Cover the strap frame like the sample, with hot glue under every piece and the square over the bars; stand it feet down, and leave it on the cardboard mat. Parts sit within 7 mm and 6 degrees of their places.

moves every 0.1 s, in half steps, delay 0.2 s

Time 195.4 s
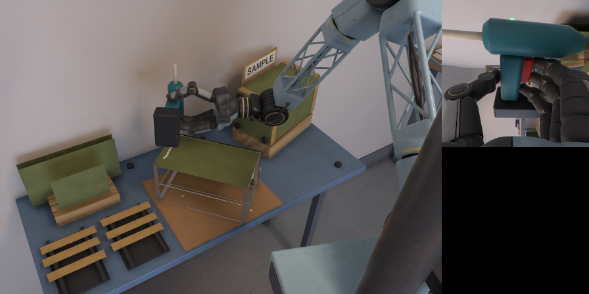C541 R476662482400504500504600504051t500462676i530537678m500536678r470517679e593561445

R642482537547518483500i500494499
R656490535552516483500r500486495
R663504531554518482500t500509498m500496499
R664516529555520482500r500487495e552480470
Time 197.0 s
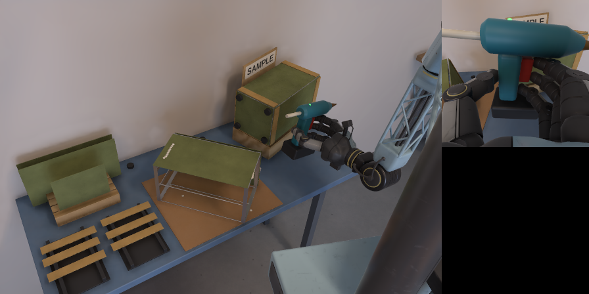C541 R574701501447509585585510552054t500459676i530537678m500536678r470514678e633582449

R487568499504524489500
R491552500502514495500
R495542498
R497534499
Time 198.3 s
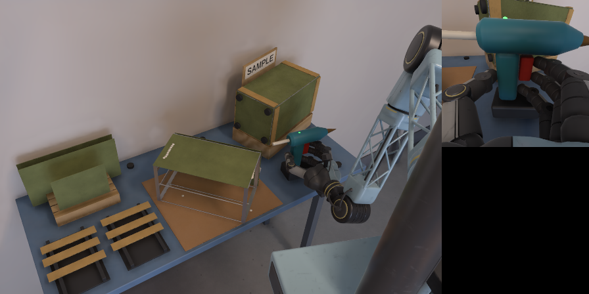C541 R573723501465508593593501536061t500455676i530539678m500539678r470516678e629608460

R503504501i500508500r500517500
R504504498t500495500i500504500m500504500r500516500
R506504493t500500499r500514500
R506502484t500502500i500499500m500499500r500512500
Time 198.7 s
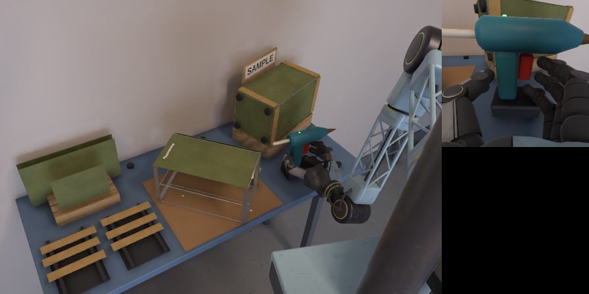C541 R574724501465508593593501536077t500447676i530547678m500548678r470530679e629609460

R511500466t500503500r500510500e541516488
R517498446t500503500m500499500e558522483
R528492426t500503500e548518485
R523486419500494500500t500502500i500498500m500498500r500497500e535506486
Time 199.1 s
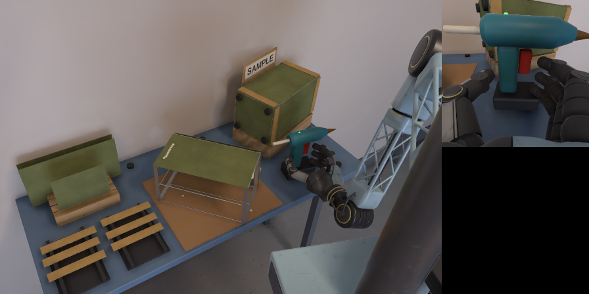C541 R576724496465509593594500535075t500449676i530547678m500547678r470544679e633610459

R505470443495480498500t500504500i500494500m500495500r500492500e530454478
R490454469491466495500t500507500i500491500m500491500r500489500e504404474
R479446479488460492500t500510500i500489500m500489500r500488500e478378470
R464442479484460494500t500512500i500489500m500488500r500494500e459370468
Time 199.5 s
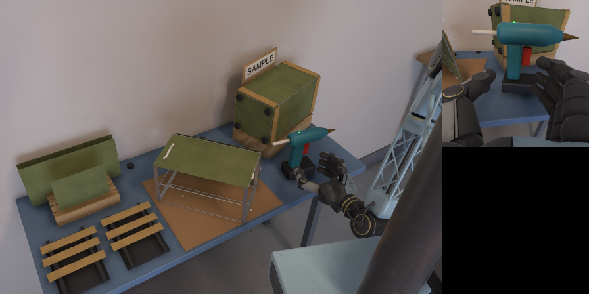C541 R578718481454513588588500547067t500453676i530542678m500543678r470540679e641603454

R457438478483462497500t500512500i500494500m500494500r500494500
R452436476483462497500t500505500i500494500m500495500
R442436474480464496500t500505500m500496500
R434436475480466496500t500503499i500497499m500498499r500498499
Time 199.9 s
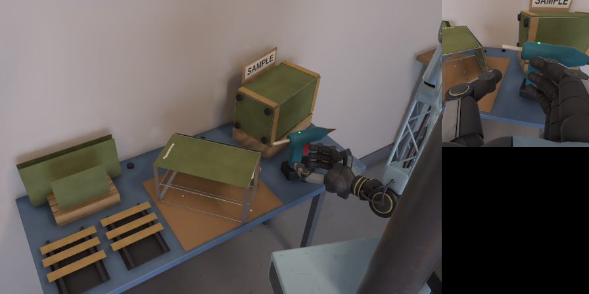C541 R571707476434522572574504567046t500464676i530533678m500533678r470532679e635583449

R429436473480466496500t500507498i500497499m500497499r500496499
R421436472479464496500t500501500i500499500m500499500r500499500
R410434471476462495500t500503499i500498500m500499500r500498500
R398434469474460492500t500499501i500500501m500500501r500501501
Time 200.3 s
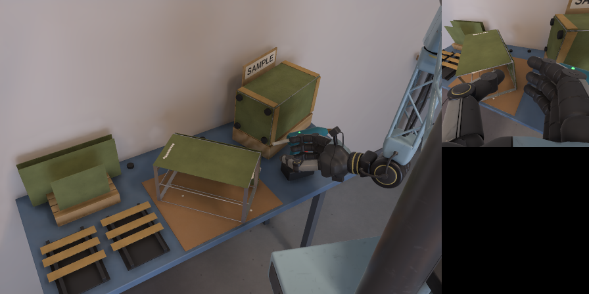C541 R554692469418534546553514583038t500469675i530529678m500530677r470528678e618553435

R384436467474458490500i500501500r500501500
R372440464472456486500i500501500
R364450465473456484500
R360460467477456482500
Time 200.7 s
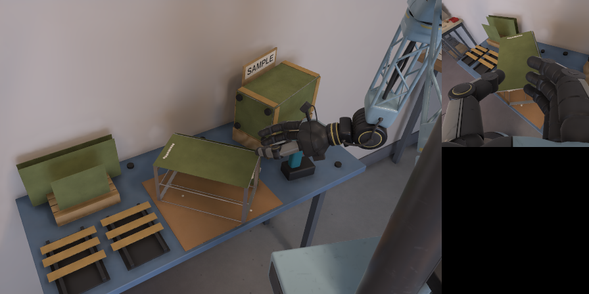C541 R533681462412544517531527591039t500468676i530529678m500530678r470529678e605539424

R363472468480458480500
R372486470484462479500
R379494471487466477500e408508500
R379506469493466475500e417518511
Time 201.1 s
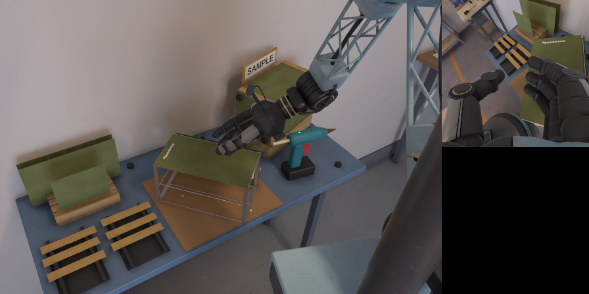C541 R500673452422558478505541591039t500468676i530529678m500530678r470529678e582533417

R372518465496464471500e435532527
R371528468499466470500e439546539
R375536466506468469500e428552539
R375544462510468469500e414558532
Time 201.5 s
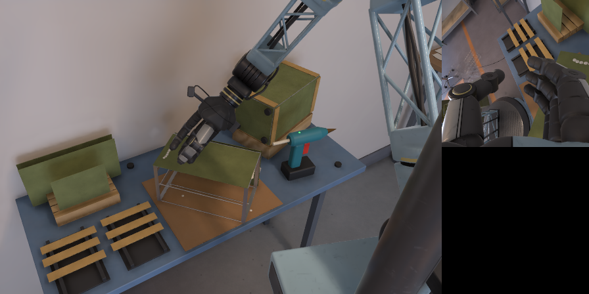C541 R474677445444571457490545589039t500468676i530529678m500530678r470529678e566540422

R380552458515470469500e401562523
R385562455521474469500e393564511
R390568451526474471500e386566501
R396574444532476473500e382568487
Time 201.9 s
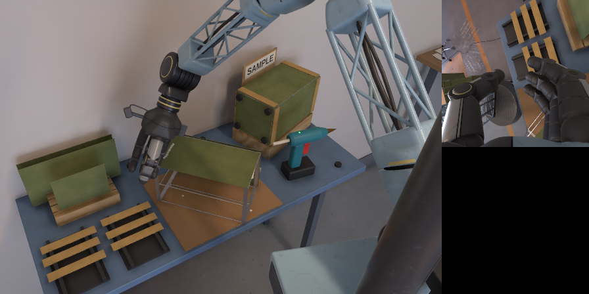C541 R448689436473585455480540589039t500468676i530529678m500530678r470529678e545554428

R399580441534476474500e379570476
R407582435538478478500e383570465
R415584429540480482500e390568455
R424580425538480487500e396562444
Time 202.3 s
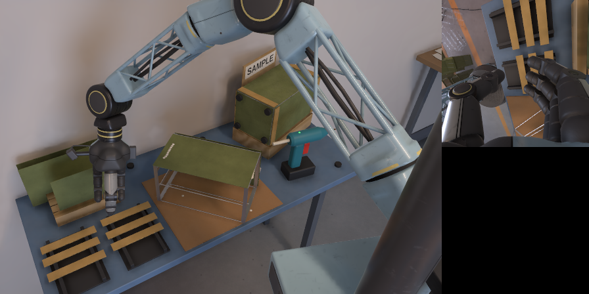C541 R426706424497597474469524592039t500468676i530529678m500530678r470529678e520570424

R435572424534480493500e405544426
R447564427529480500500e420528420
R465554437517478508500e450518448
R479542453503480512500
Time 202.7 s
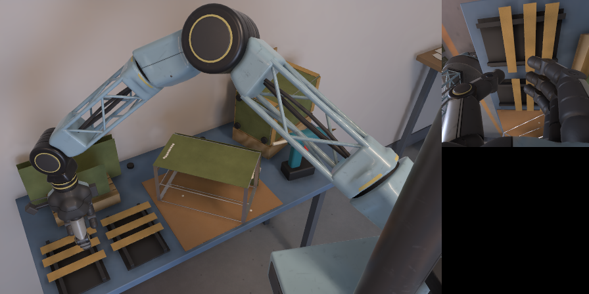C541 R412720410505600496458506591039t500468676i530530678m500530678r470529678e503580414

R494524476497488508500
hold
hold
hold
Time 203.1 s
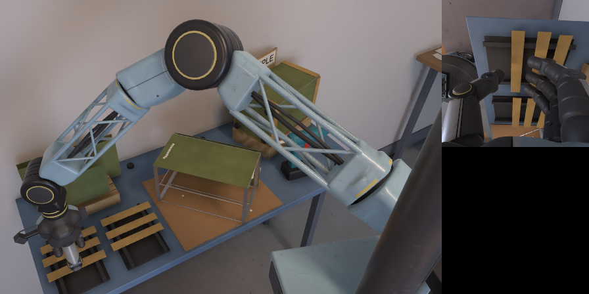C541 R408728401500600500448500586039t500468676i530530678m500530678r470529678e496584408

hold
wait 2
R502500504
hold
hold
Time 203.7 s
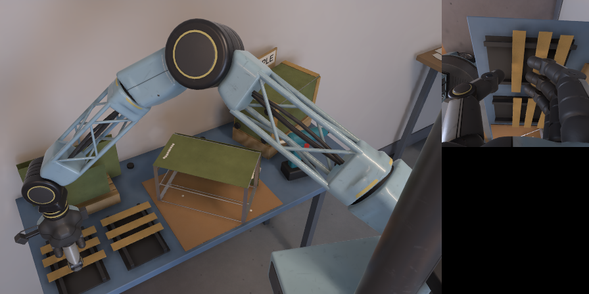C541 R408728401500600499448500586039t500468676i530530678m500530678r470529678e496584408

hold
R503524497
R503546497
R503546497500498500500
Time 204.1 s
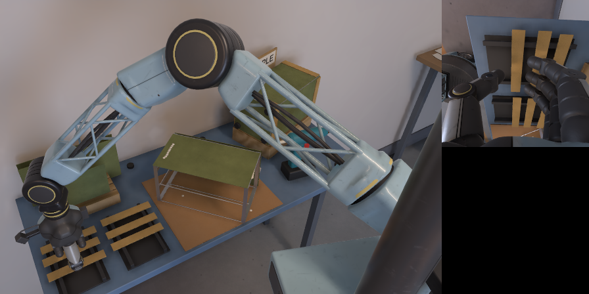C541 R408728402500600499448501586039t500468676i530530678m500530678r470529678e496584408

R499530498t500501500m500499500
R501520497i500499500r500499500
R502516499t500502500i500498500m500498500r500498500
R500508500t500505500i500495500m500495500r500495500
